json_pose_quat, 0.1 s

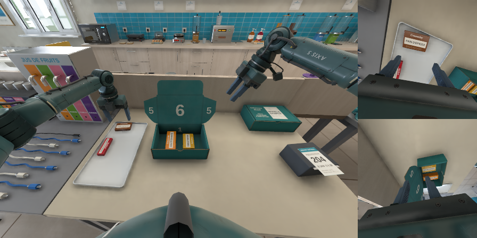R 564 -217 252, 7 41 -91, -100 0 -7, 41. L 592 299 103, 0 -1 -100, 8 -100 1, 82. Base. Head 0 40. Camera 114 0 500, 77 0 -64, 0 -100 0
{"right": {"position": [0.564, -0.217, 0.252], "rotation": [0.173, -0.696, 0.686, 0.122], "gripper": 0.041}, "left": {"position": [0.592, 0.299, 0.103], "rotation": [0.003, 0.999, 0.041, 0.000], "gripper": 0.082}, "base": [0.000, 0.000, 0.000], "head": [-0.001, 0.699]}

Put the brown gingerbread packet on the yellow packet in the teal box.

{"left": {"position": [0.622, 0.311, 0.101], "rotation": [-0.001, 0.999, 0.043, 0.004]}, "head": [-0.001, 0.701]}
